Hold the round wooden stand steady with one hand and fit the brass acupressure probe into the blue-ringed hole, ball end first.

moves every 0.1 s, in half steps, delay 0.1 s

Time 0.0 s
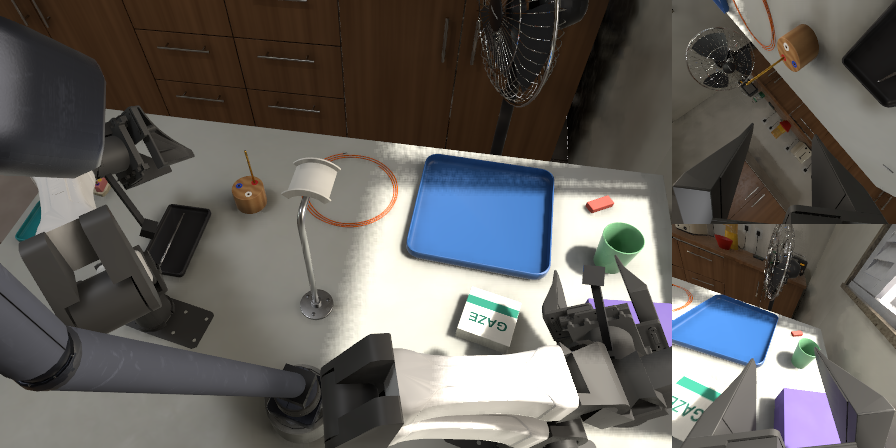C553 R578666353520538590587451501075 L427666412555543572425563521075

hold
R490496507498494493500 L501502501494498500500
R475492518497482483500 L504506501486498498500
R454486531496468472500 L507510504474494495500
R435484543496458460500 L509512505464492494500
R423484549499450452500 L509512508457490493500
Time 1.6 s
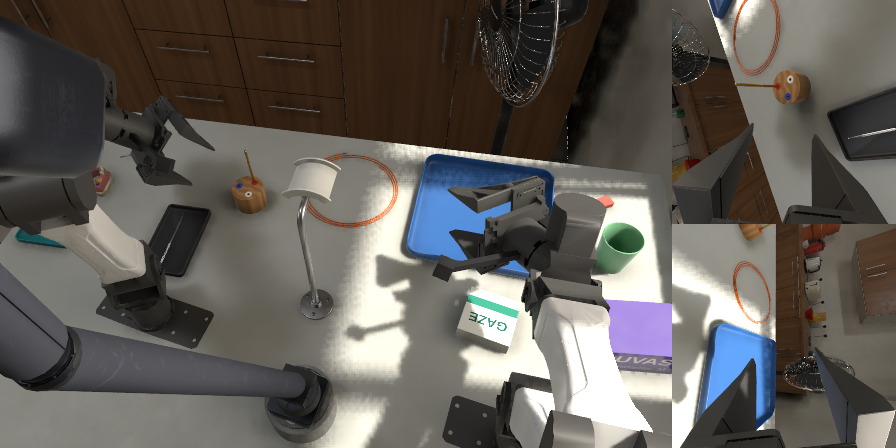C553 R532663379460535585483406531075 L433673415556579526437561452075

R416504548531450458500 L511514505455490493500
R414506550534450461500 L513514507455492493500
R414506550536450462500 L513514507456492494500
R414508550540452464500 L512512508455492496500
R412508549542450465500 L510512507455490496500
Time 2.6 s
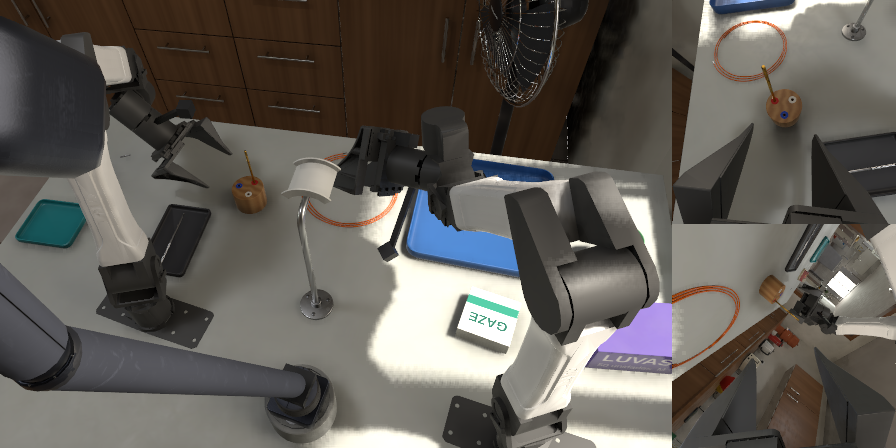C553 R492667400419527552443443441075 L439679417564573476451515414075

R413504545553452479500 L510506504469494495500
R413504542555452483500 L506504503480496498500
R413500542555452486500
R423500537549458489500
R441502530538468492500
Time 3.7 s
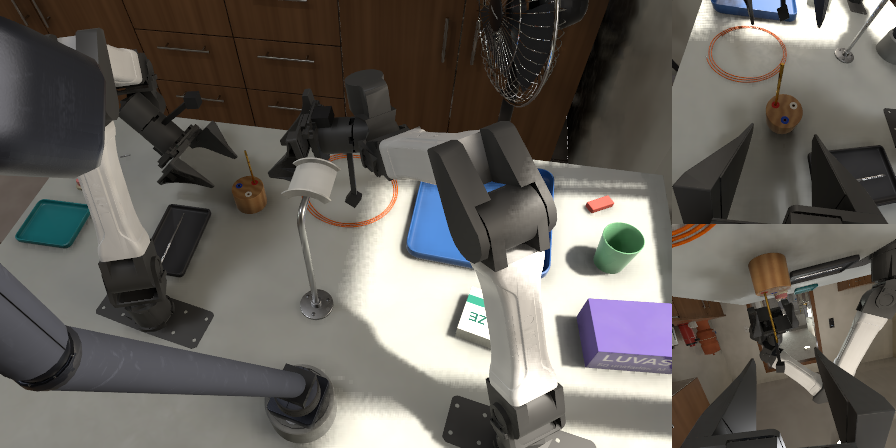C553 R465667414404520520480500402075 L441680418567566466455500411075

R490514507500502497474 L518512492497504497500
R483520515501504496500 L528518488497508497500
R478526518503504497460 L535524486497512497500
R474532519503506497466 L539530482497514497500
R472530518503506497481 L539532479497514497500
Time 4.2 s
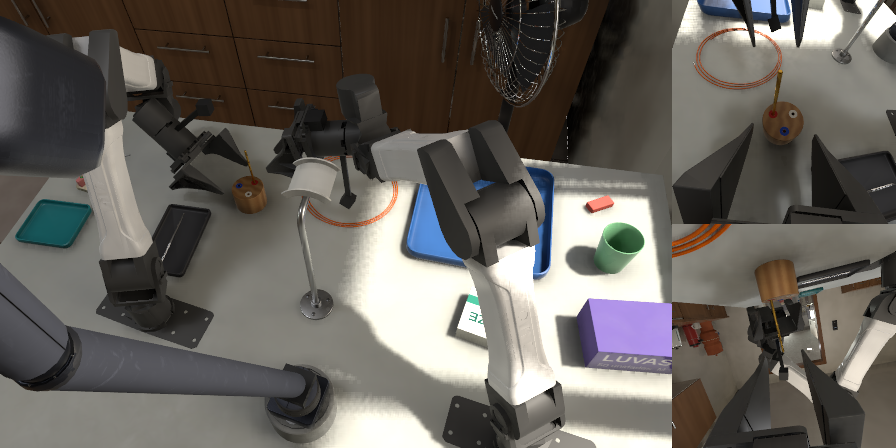C553 R462671417405522522478501403034 L446684416566564461449499414075

R478522515 L531526482497510497500
R485516510501504499500 L521520487499508499500
L511512494
R497504503
hold
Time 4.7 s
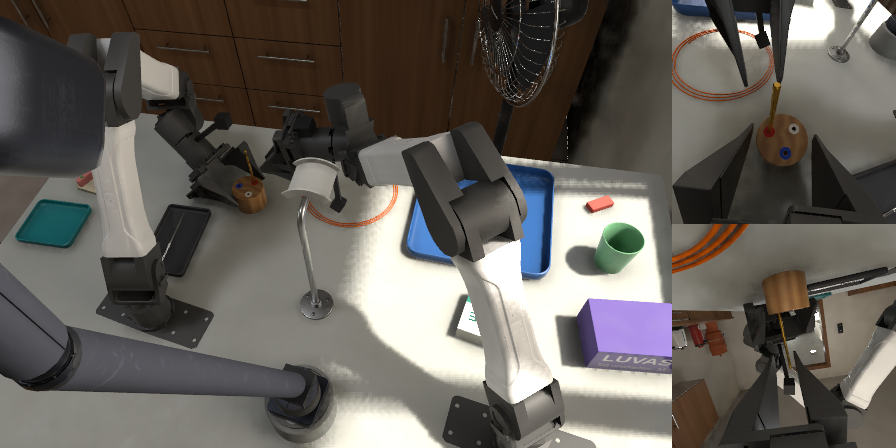C553 R458675419406523525475503403025 L451688413563563455443499418075

L500500500500500500474
hold
hold
hold
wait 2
R489502503500500500500
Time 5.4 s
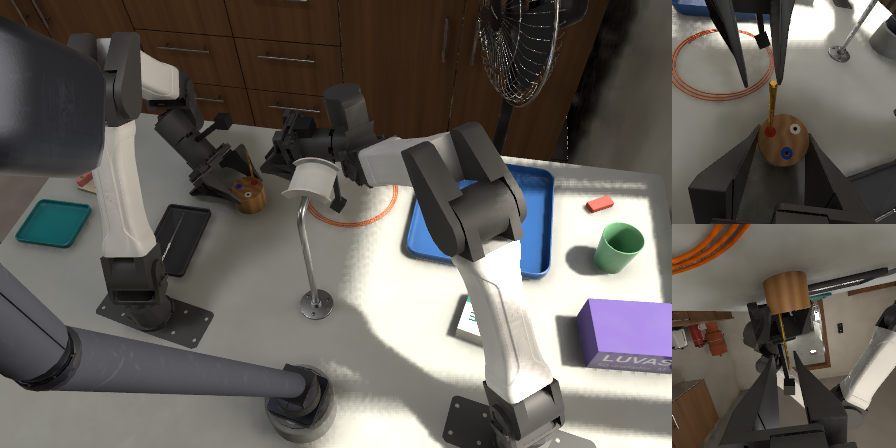C553 R458675419406523525475503403025 L451688413563563455443499418059

R476504505500498500495
R462506505
R456510505499498501500
R460510504
R472506504
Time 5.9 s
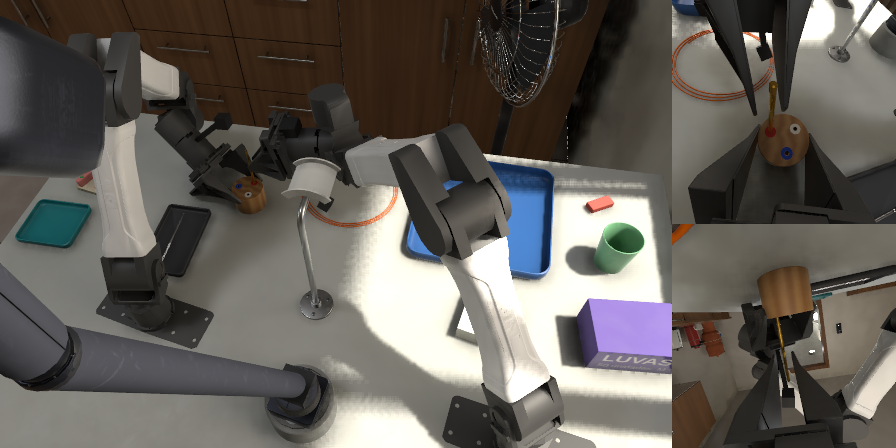C553 R451677420406523524476502403020 L451688413563563455443499418059

R483502503500498500500
hold
hold
R499502499499500499480
hold
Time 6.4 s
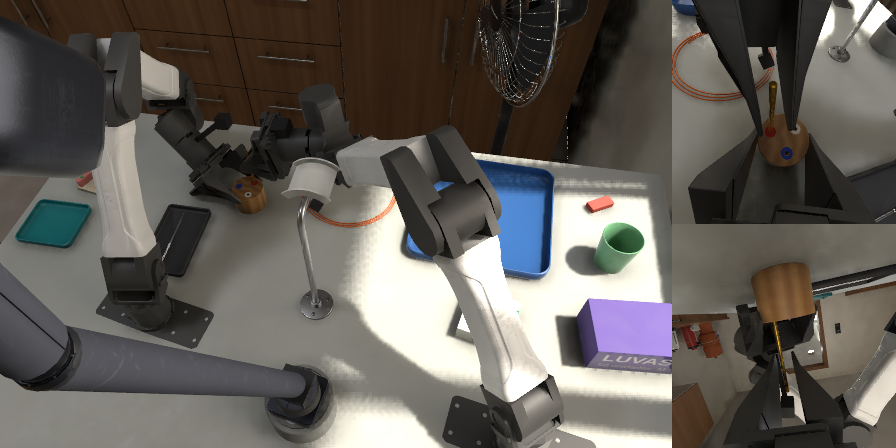C553 R448677421405523523477502403020 L451688413563563455443499418059

hold
R501504499500500500500
hold
hold
R500492500
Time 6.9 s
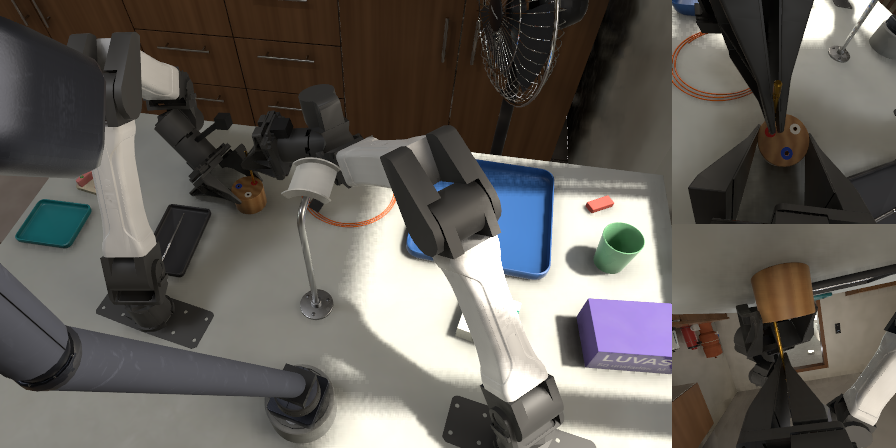C553 R448677421405522523477503403003 L451688413563563455443499418059

R499478501
R500460500
R500448500
R499448499
R499458499
